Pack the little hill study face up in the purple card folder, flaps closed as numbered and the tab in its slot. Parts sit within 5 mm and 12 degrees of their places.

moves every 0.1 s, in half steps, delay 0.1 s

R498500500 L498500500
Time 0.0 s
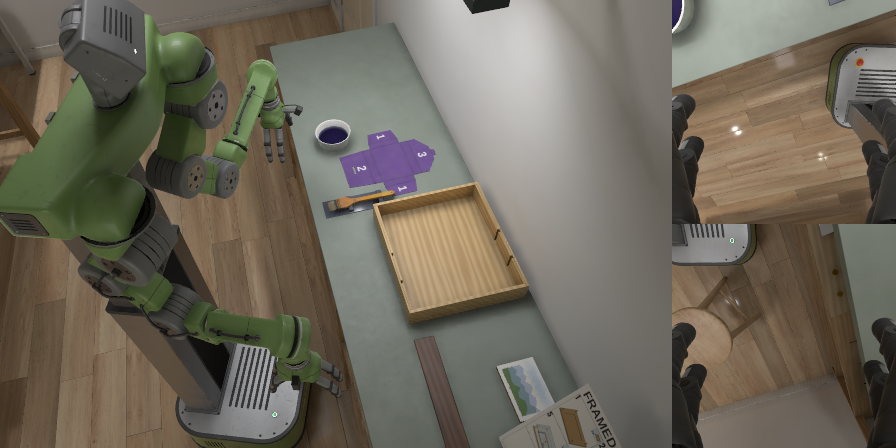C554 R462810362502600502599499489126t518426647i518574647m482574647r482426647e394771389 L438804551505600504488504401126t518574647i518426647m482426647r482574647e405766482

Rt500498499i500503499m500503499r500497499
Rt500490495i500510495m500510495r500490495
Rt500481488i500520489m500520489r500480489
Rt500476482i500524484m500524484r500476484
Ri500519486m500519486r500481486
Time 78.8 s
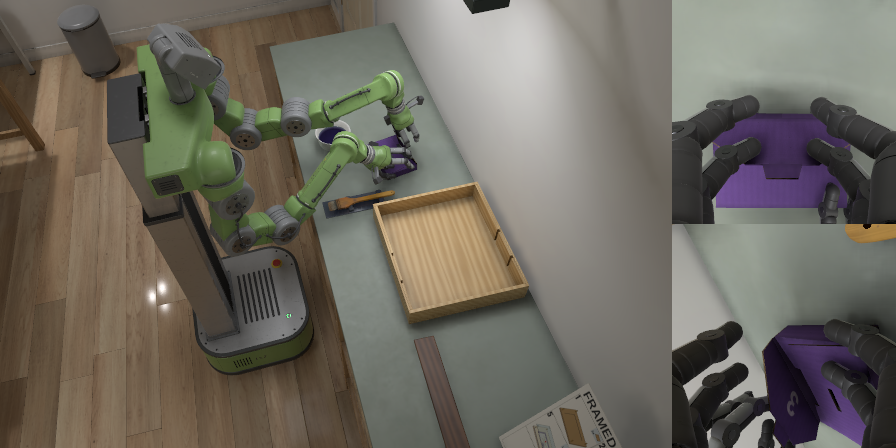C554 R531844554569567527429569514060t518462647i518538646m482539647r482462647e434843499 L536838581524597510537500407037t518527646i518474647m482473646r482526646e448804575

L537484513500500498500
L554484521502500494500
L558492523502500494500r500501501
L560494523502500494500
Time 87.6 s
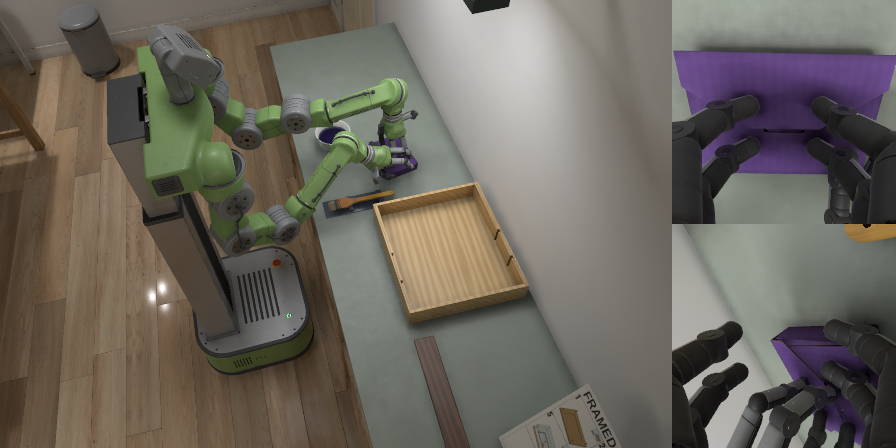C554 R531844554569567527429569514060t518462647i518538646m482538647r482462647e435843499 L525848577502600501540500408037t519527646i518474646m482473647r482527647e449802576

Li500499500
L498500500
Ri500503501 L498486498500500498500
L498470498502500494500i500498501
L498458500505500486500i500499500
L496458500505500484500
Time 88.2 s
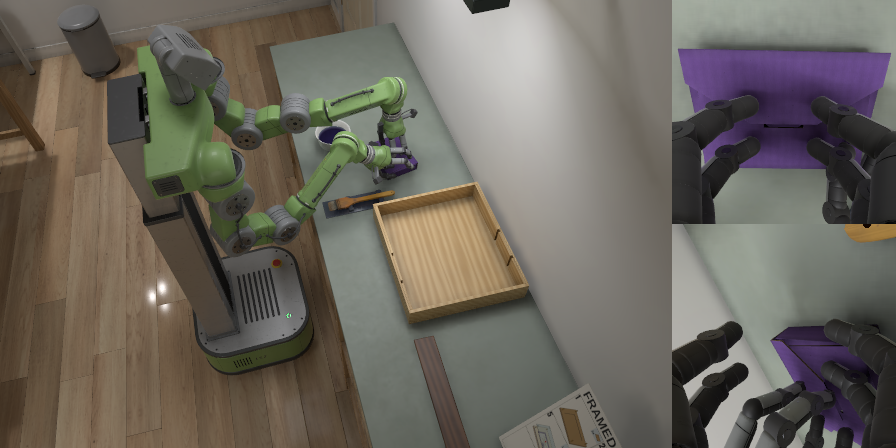C554 R531844554569567527428568514060t518462647i518538647m482538647r482462647e435843499 L525844577504600502540500408039t519527646i518473647m482473647r482527647e447801576

L496472500505500488500
L498490500
hold
hold
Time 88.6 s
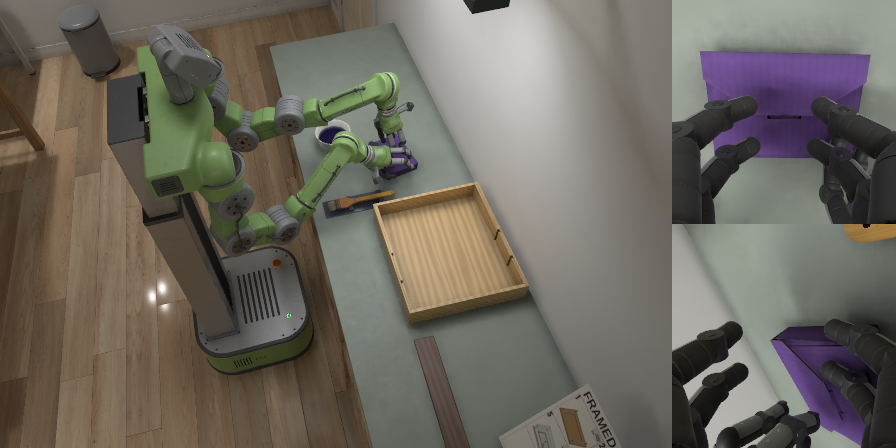C554 R531844554569567526429568514060t518462647i518538647m482538647r482462647e435843499 L525839577511599505540500408039t519527646i518473646m482473647r482527647e445801575

hold
hold
R498496500m500507500 L487488511502500496500t499506500i500495500m500494499r500506499
R496480498t500497500i500506500m500510500r500497500 L476476522505498490500t499511500i500489500m500489499r500511499
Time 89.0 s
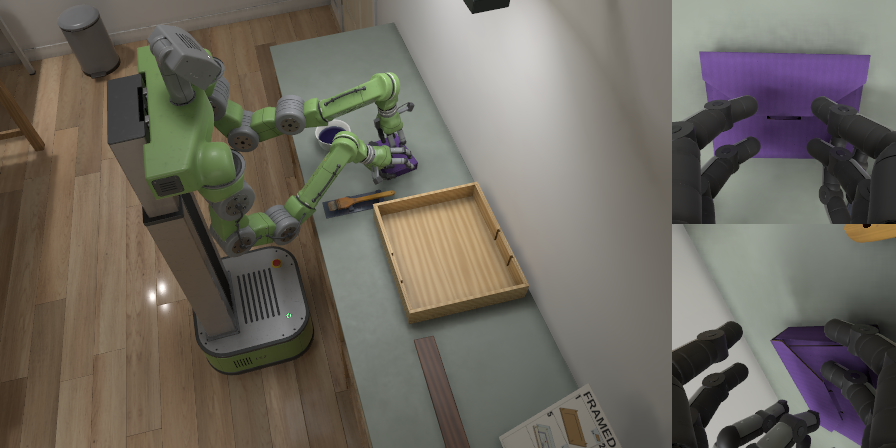C554 R531844554569567526428568514061t518462647i518539647m482539647r482462647e435843499 L525839578512599505540500408041t519528646i518472646m482472647r482528647e444802575

R489460493496498498500t500492500i500512499m500516499r500492500 L465464531507498485500t500515500i500484500m500484499r500516499
R481444482492494499500t500487500i500513499m500514499r500486500 L457458539508496481500t500517500i500482500m500482500r500518500
R481446466484486501500t500488500i500510500m500507500r500488500 L448458546510496477500t500516500i500484500m500483500r500516500
R486454455476478502500i500505500m500501500r500492500 L444462551512496475500t500510500i500489500r500511500
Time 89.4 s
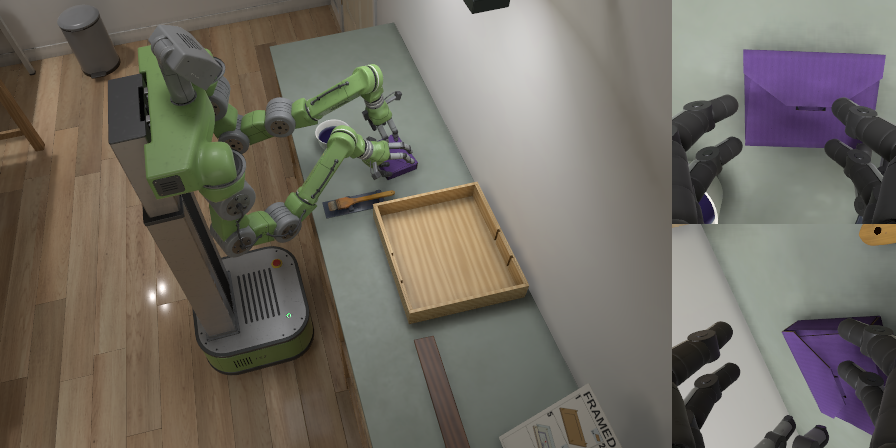C554 R528834551568569526428569506086t518450647i518552646m482554646r482450647e436839499 L517831585526596511542499409080t518548647i518453647m482453647r482547647e432806577

R488462449472476504500 L439466555514494473500
R490466447472476504500 L435468559514494471500m500498500
R490470447472474502500 L435472559514494471500
R490470449472474502500 L439476557514494475500
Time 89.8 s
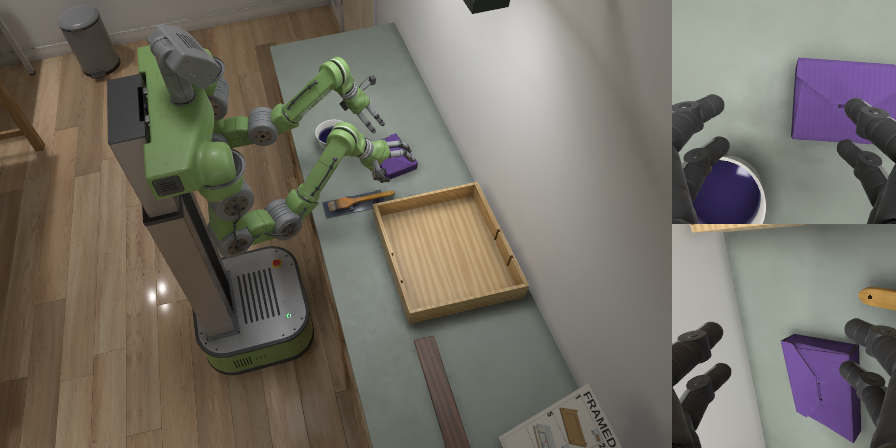C554 R526827538562575523429566476090t518447647i518553646m482553646r482447647e438833497 L502823599547585523546499411090t518553647i518447647m482447646r482553646e417818579

R492470451474476502500 L450480546512496479500
R494476457478480502500 L463486533509496485500
R494486473486488503500 L478494520507498493500
R497494492494496501500
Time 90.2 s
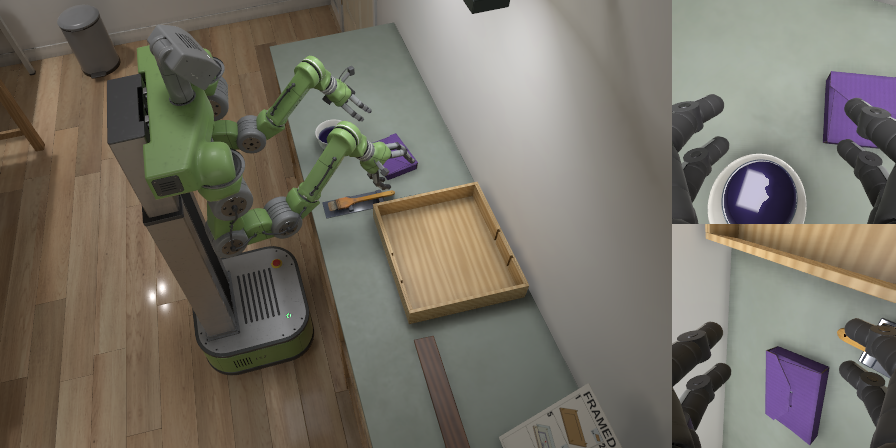C554 R525823531559578520432561459090t518447647i518553646m482553646r482447647e439827495 L496820605554579529548500412090t518553647i518447647m482447646r482553646e408825579

hold
hold
L498498498
hold
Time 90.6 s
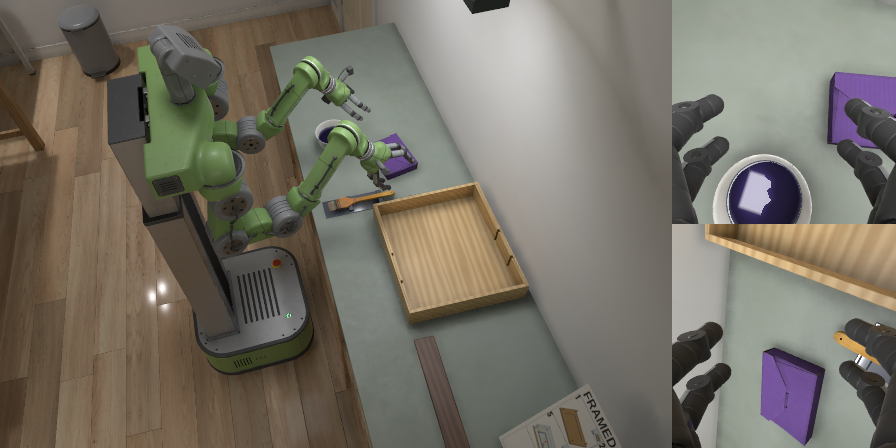C554 R525823531558579520432561459090t518447647i518553646m482553646r482447647e439827495 L496820605554579529548500412090t518553647i518447647m482447646r482553646e408825579

hold
hold
hold
hold
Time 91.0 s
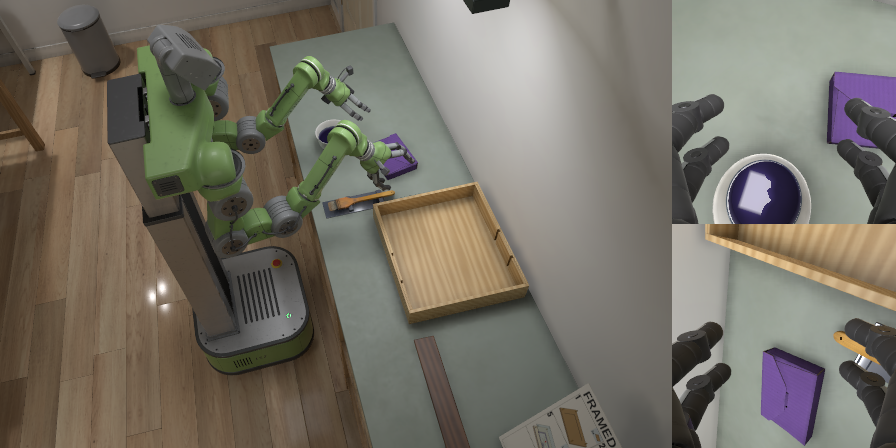C554 R525823531558579520432561459090t518447647i518553646m482553646r482447647e439827495 L496820605554579529548500412090t518553647i518447647m482447646r482553646e408825579

hold
hold
hold
hold
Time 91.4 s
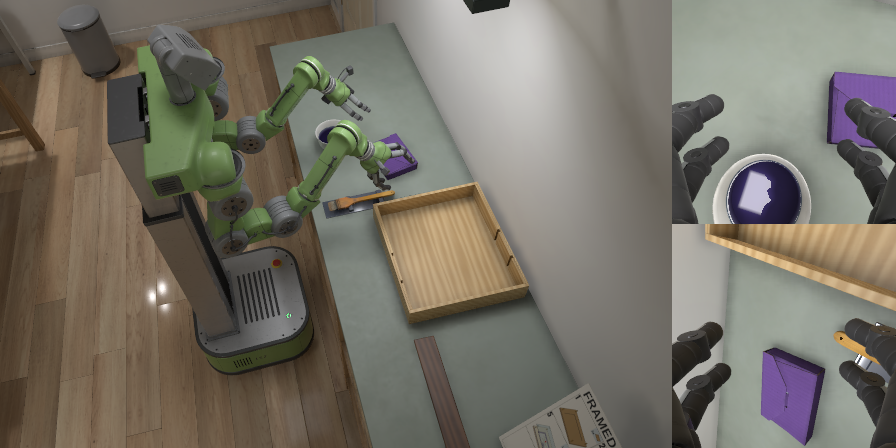C554 R525823531558579520432561459090t518447647i518553646m482553646r482447647e439827495 L496820605554579529548500412090t518553647i518447647m482447646r482553646e408825579

done
